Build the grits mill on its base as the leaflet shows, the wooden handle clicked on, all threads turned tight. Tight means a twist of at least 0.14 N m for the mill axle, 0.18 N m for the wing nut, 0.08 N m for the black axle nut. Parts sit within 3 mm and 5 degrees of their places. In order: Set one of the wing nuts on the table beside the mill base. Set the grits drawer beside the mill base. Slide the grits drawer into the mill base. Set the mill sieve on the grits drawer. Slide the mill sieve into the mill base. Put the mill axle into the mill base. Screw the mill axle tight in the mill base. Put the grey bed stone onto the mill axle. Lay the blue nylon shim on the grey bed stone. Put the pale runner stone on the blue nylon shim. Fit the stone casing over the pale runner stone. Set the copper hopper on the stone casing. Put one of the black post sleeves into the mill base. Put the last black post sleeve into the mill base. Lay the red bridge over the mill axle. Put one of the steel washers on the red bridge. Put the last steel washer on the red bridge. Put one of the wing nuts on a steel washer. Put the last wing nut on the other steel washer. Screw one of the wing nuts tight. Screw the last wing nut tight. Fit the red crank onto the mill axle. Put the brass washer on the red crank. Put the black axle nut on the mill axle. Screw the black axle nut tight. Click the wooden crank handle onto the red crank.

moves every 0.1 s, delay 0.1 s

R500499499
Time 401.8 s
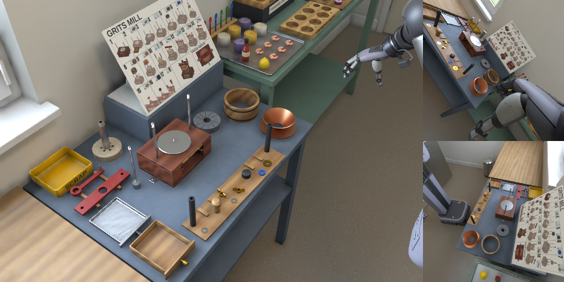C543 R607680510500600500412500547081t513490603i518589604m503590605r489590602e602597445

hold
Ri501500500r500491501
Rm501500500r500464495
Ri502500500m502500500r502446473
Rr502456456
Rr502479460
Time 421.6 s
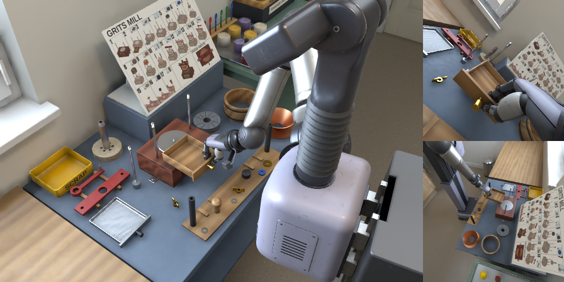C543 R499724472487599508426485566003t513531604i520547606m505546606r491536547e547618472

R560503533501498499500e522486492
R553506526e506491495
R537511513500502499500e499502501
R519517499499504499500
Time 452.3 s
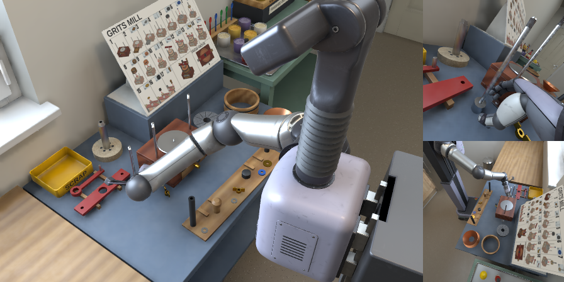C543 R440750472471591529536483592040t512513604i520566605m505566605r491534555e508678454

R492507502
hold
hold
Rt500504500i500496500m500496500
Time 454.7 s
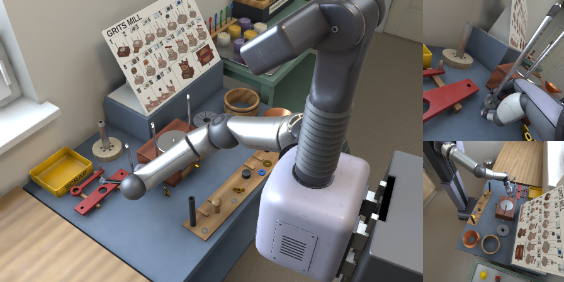C543 R436749473471591528536483592019t513522604i520553605m506554604r491534551e506678452

Rm499492497r500501498
hold
hold
hold
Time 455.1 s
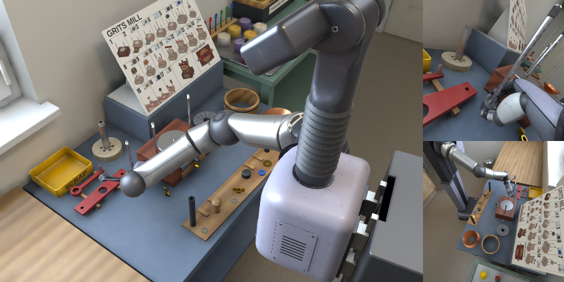C543 R437747473471591528536483592018t513523604i520553606m505554604r491534549e506677453

Rr500501499
hold
hold
R501499498
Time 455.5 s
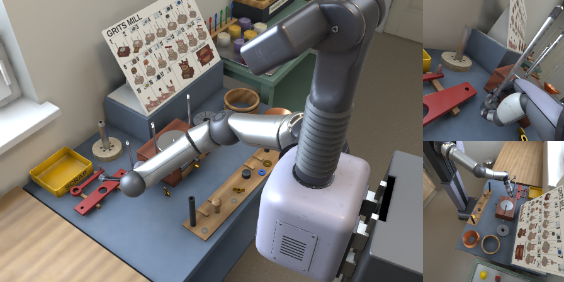C543 R437747473471591528536483592018t513523604i520553606m505554604r491536547e506677453

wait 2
R501498499
hold
R501497499
R502491499500499500500
R504484498500497500500e507496511
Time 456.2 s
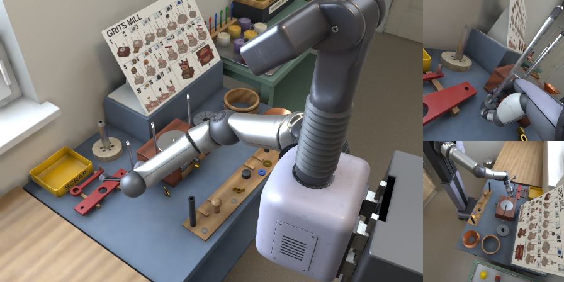C543 R437747473471591528536483592018t513523604i520553606m505554604r491536547e506677453

R510478496500493500500
R518475493500488500500
R528471491500482500500
R537469491500477500500
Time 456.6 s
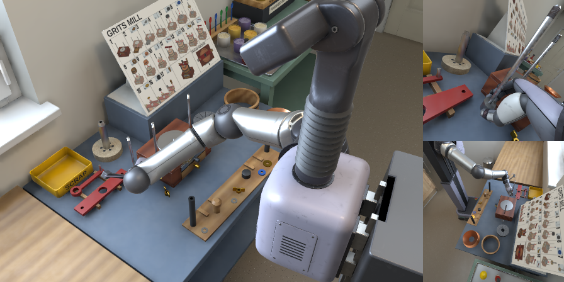C543 R439742472469591527530483594018t513523604i520553606m505554604r491536547e510674458

R545466497500471500500
R549466506500466500500
R549469523500462500500
R547474539500461500500
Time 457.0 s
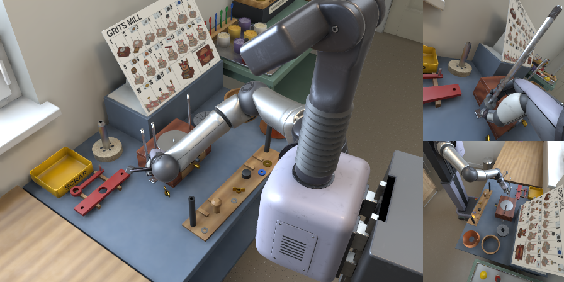C543 R451732471463591517502483598018t513523604i520553606m505554604r491536547e527665472

R538481552499462500500
R529485558500465500500
R518489558500470500500
R509491553500475500500t503520493i498488496r500501499
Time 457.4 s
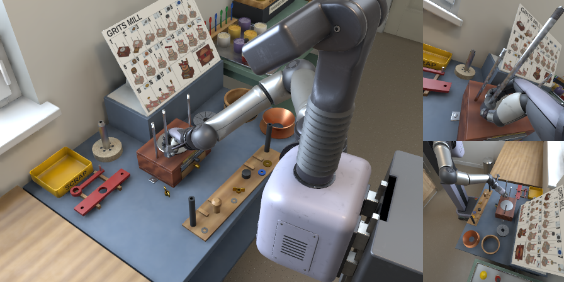C543 R464726485459591500463484591018t513523604i520553606m505554604r491536547e555655478

R503495544500480500500
R500499535500485501500
R499506523500490501500e497504500
R500511513
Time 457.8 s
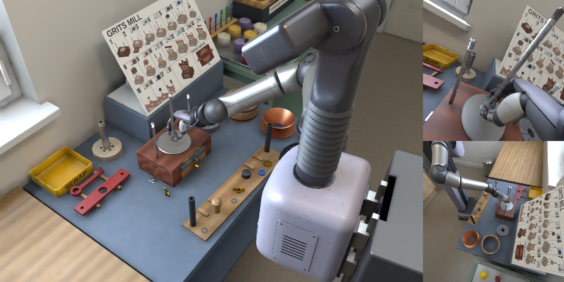C543 R466724500460591490442484580018t513523604i520553606m505554604r491536547e562652477

R500511505
hold
hold
hold
